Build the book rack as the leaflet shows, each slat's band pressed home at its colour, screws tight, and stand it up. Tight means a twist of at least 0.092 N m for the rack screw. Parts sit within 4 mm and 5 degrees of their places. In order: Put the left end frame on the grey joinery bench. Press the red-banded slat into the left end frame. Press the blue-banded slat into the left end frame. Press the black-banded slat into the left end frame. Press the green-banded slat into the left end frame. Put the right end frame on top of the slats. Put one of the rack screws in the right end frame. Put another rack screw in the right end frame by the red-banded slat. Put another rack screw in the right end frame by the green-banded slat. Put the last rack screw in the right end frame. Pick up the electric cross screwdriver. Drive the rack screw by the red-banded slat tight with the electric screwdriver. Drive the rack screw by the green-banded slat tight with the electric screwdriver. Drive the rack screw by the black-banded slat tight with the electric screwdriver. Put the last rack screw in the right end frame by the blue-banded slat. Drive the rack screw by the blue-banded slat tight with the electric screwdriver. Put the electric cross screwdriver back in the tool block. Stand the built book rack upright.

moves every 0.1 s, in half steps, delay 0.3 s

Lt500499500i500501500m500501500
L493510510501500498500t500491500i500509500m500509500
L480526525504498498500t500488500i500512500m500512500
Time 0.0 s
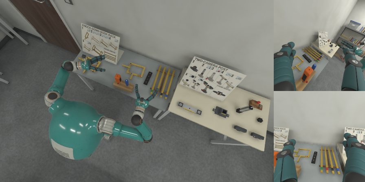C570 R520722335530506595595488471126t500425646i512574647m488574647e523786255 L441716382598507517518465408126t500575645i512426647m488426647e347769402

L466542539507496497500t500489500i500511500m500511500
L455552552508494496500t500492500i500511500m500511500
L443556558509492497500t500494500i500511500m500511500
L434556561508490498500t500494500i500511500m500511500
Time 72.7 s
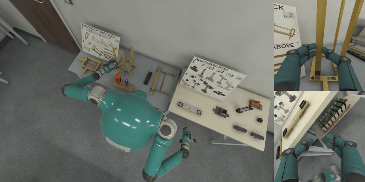C570 R612804269539558571545556430034t500474645i512525646m488525646e524747199 L452790427576500565565500424011t500514645i512485645m488485645e370749340

L497524498499500502500
L497524498
Lt500468480i500524489m500524489
hold
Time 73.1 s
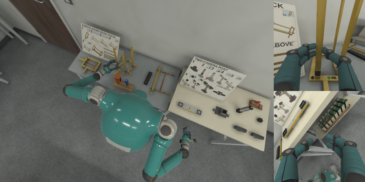C570 R612804269539558571545556430034t500474645i512525646m488525646e524747199 L452792427577498564564501423011t500514645i512485645m488485645e371750340

hold
hold
L497524501
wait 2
L499510502496500502500t500483492i500513495m500513495
L497516501495500504500t500501500i500501500m500501500
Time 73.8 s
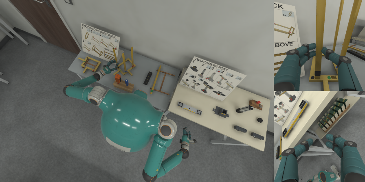C570 R612804268539558571545556430034t500474645i512525646m488525646e524747199 L452792427577497564564501423011t500513645i512485646m488485645e372751340

Lt500501500i500499500m500499500
L498514499t500502500i500497500m500497500
Lt500502500i500496500m500496500
Lt500508499i500492500m500492500
Lt500509500i500494501m500494501
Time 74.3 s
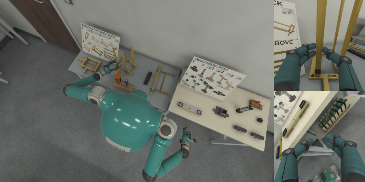C570 R612804269539558571545556430034t500474645i512525646m488525646e524747199 L452794427577499564564501423015t500516646i512484646m488484646e371751340

Lt500506500m500497501
L498500499t500503500i500498500m500498500
L493500495i500499500m500499500
L491500492t500501500i500499500
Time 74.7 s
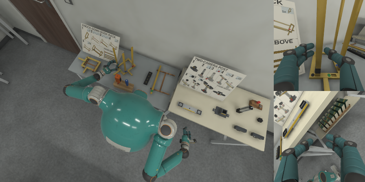C570 R612804269539558571545556430034t500474645i512525646m488525646e524747199 L452794427577500564564501423028t500523645i512477646m488477646e371751340

L490500490m500499500
L485500490
L478502482
L471502478
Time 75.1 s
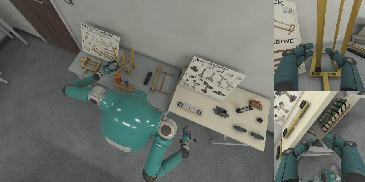C570 R612804269539558571545556430034t500474645i512525646m488525646e524747199 L451794426577500564564501423033t500526645i512476646m488476646e371750340

L465506476498498503500
L461510478493498510500
L471512490482498522500
L485512504473496532500
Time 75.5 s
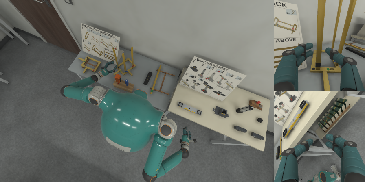C570 R612804269539558571545556430034t500474645i512525646m488525646e524747199 L446794422577500564564501423033t500526645i512475647m488475646e368747337

L495516511468496539500
L495518514467496545500
L495514511465496547500
L495506504464496546500
